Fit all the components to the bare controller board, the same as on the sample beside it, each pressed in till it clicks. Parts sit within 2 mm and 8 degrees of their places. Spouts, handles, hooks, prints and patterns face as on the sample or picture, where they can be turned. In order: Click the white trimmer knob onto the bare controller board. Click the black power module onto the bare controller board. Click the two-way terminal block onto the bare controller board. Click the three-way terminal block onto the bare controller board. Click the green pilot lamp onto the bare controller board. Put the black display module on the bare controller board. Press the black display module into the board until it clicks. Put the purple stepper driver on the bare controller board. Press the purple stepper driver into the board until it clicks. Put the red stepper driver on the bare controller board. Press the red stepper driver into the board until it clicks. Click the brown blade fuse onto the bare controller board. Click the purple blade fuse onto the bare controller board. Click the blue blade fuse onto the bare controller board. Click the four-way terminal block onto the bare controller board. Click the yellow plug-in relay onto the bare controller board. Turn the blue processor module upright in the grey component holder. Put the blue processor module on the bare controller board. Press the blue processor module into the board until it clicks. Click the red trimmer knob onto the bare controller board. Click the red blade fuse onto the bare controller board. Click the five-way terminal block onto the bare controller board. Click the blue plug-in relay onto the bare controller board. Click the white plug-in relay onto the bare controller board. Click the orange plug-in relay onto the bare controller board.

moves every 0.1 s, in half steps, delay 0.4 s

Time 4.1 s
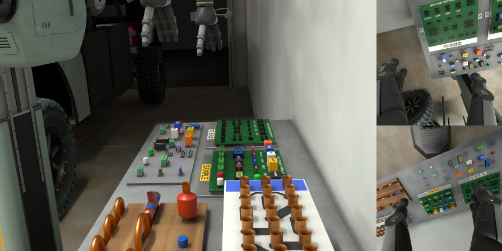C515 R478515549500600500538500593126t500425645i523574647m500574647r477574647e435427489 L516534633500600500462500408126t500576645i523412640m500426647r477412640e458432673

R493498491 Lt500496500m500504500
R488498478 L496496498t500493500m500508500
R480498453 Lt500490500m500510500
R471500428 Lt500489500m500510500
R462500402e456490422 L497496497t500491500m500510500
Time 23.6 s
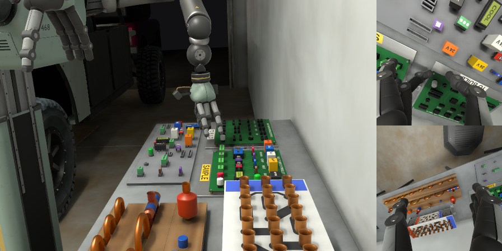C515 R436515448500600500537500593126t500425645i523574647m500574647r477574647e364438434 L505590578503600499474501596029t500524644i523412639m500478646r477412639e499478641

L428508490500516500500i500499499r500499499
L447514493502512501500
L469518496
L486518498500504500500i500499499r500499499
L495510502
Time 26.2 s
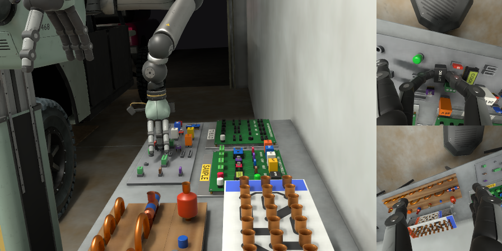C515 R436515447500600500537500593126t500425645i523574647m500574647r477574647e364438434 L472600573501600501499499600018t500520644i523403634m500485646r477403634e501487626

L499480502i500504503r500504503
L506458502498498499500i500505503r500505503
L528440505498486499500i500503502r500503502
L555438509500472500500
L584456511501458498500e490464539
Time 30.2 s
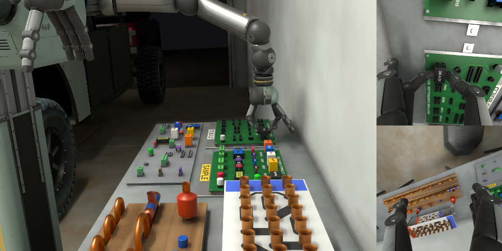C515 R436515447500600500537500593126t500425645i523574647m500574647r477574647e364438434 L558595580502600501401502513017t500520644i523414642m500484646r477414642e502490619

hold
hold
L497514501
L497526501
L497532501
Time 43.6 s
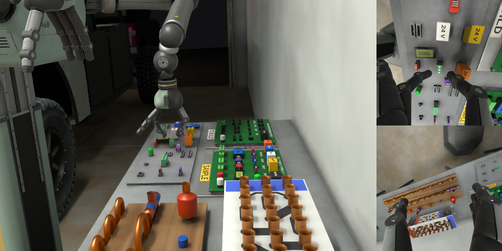C515 R436515447500600500537500593126t500425645i523574647m500574647r477574647e364437433 L481594580501600501599499488030t500525645i523400631m500477646r477398629e498488642

L498518499t500496500m500504500
L497522501500502500500t500496500m500504500
L499520502t500496500m500504500
L499514502t500496500m500504500
L497508501t500496500m500504500
Lt500496500m500504500
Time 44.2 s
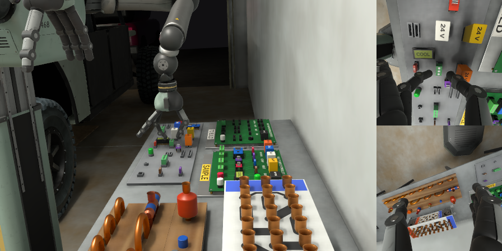C515 R436515448500600500537500593126t500425645i523574647m500574647r477574647e364437433 L481596580502600501599498487026t500523645i523400632m500479646r477398629e498490642

Lt500496500m500504500
Lt500496500m500504500
Lt500496500m500505500
L499496502t500496498m500508497r500501501
L499478502t500488494i500501500m500520490r500505504
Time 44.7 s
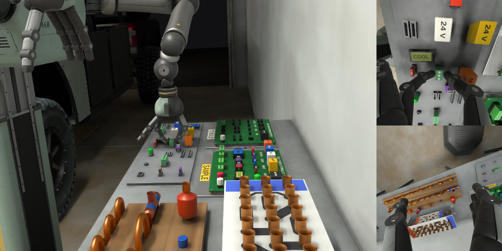C515 R436515448500600500537500593126t500425645i523574647m500574647r477574647e364437433 L481600580502600501599499487015t500518645i523400632m500485646r477398629e498492641

L503458503t500480490i500503503m500531482r500506505
L526442515t500479489i500506504m500531481r500506505
L554440526501500503500t500479490i500505504m500532481r500506505
L582458538500498504500i500506504r500506505
L601482548500498504500i500507504r500507505
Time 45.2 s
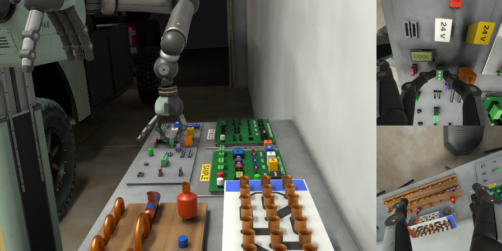C515 R436515448500600500537500593126t500425645i523574647m500574647r477574647e364437433 L481598580502600501599499487009t500515644i523401633m500488646r477399631e498491642

L611494552500500504500i500505503e488484530
L609500551500500504500i500505503e495484513
L600504547500498504500i500506503r500503502
L582510538
L560522527
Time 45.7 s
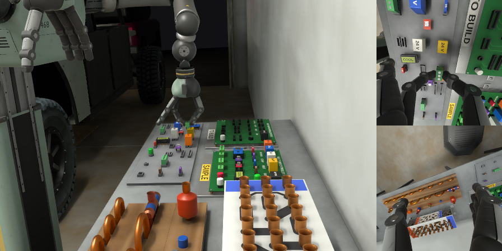C515 R436515448500600500537500593126t500425645i523574647m500574647r477574647e364437433 L498587587499600501599501488007t500514644i523411640m500489646r477408638e495483652

L537534520502500501500i500504502
L517534511
L506524502
L498512499
L497502501
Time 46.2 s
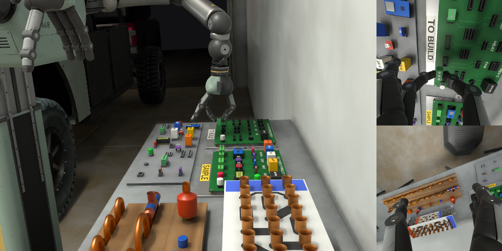C515 R436515448500600500537500593126t500425645i523574647m500574647r477574647e364437433 L523589598495600502599505488007t500514644i523418643m500489646r477413641e494482653

hold
hold
L498500499499500497500
L496504498
L496506500499500497500
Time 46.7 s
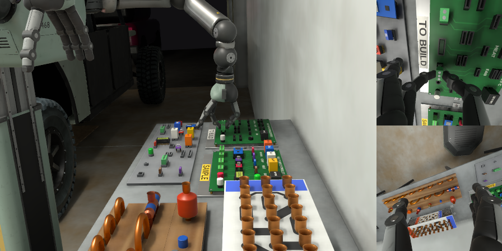C515 R436515448500600500537500593126t500425645i523574647m500574647r477574647e364437433 L526595599495600503599506488007t500514644i523421645m500489646r477413641e495485651

L497506501
L497510501
L497512501
hold
hold
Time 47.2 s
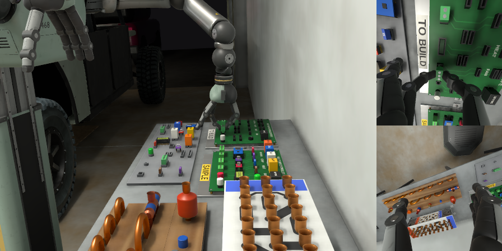C515 R436515448500600500537500593126t500425645i523574647m500574647r477574647e364437433 L525596599496600502599504488007t500514644i523421645m500489646r477413641e495485651

L500514500
L500526500
L497528501
L497532501
L497532501
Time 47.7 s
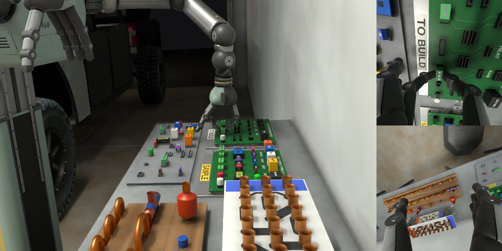C515 R436515448500600500537500593126t500425645i523574647m500574647r477574647e364437433 L525598599496600502599504488007t500513644i523421645m500488646r477413641e495486651

L495528502
L495508502
L495490502
L495488502
hold
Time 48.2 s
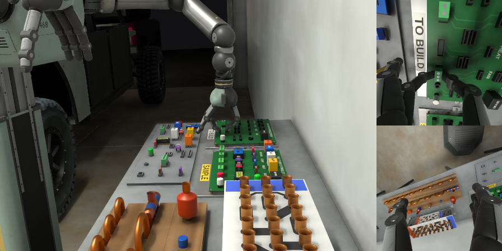C515 R435515448500600500537500593126t500425645i523574647m500574647r477574647e365437433 L526599599497600502599503488007t500511642i523421645m500487644r477413641e495487650

hold
L498492499
Lt500484493i500501500m500524488
L498496499t500494498m500509497
L498498499t500500499i500499500m500499500
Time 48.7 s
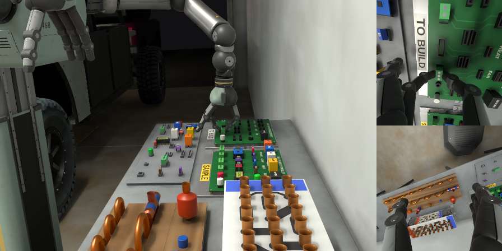C515 R436515448500600500537500593126t500425645i523574647m500574647r477574647e364438434 L525598599496600502599504488007t500513644i523421645m500488646r477413641e495487651

L497500501t500501500i500499500
L497496501m500500499
L494480498500502500500t500501499m500500499
L484462491500504500500t500502499m500498499
L455458473500510500500t500507500i500492496m500493500r500495496e502478501
L426468454499518497500t500509501i500486492m500490501r500492494e504482495
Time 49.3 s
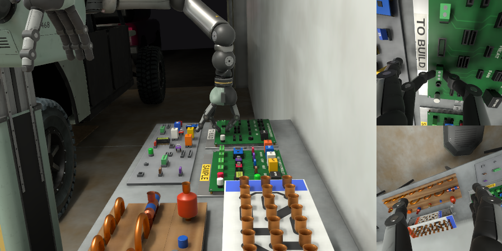C515 R436515448500600500537500593126t500425645i523574647m500574647r477574647e364437433 L525598599497600502599504488012t500516644i523421645m500486647r477413641e495487651

L407482442499524497500i500486492r500488491e509492484
L397492434499526497500i500488492r500489492
L392500432500526500500i500491493r500492494
L392500430498526499500t500502500r500496496
L394500433499526497500i500496497m500499500r500498498
